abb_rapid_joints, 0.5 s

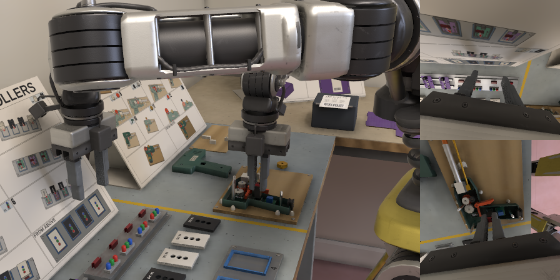R joints 71 12 -99 111 -112 85 -5, 285 19 52, -1 0 -100, -96 -29 1, 10. L joints 91 51 -107 92 90 -74 46, 475 278 100, 0 0 -100, 11 -99 0, 52. Torso joints 419. Base. Camera -163 810 495, 54 -76 -36, -82 -58 -1
T_ROB_R: MoveAbsJ [70.9,12.0,-99.3,111.5,-112.0,85.0,-5.2], vmax, fine, tool0;
T_ROB_R: g_MoveTo 10.1;
T_ROB_L: MoveAbsJ [90.6,51.2,-106.7,91.6,90.0,-73.8,46.5], vmax, fine, tool0;
T_ROB_L: g_MoveTo 52.5;
Set_torso [419.2];
Set_base [0.0,0.0,0.0];

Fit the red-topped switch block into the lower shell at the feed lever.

T_ROB_R: MoveAbsJ [70.0,12.0,-100.3,110.5,-113.2,84.0,-5.6], vmax, fine, tool0;
T_ROB_R: g_MoveTo 6.1;
Set_base [-0.2,0.0,0.0];
